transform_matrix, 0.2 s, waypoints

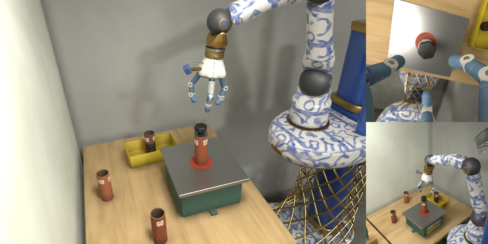R 499 0 1106, 16 0 -99, -36 -93 -6, 71, tips 0 -44 146, 38 21 147, -37 22 147. Base. Camera 879 802 1551, -30 -81 -50, -93 37 -4
matrix: 0.918 -0.362 0.162 0.499 -0.366 -0.931 -0.004 0.000 0.152 -0.056 -0.987 1.106; gripper: 0.071; thumb: 0.000 -0.044 0.146; index: 0.038 0.021 0.147; middle: -0.037 0.022 0.147
base: 0.000 0.000 0.000

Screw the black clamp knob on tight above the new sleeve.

matrix: 0.897 -0.354 0.265 0.483 -0.366 -0.931 -0.003 0.000 0.248 -0.094 -0.964 1.123; thumb: 0.000 -0.044 0.147; middle: -0.038 0.022 0.147
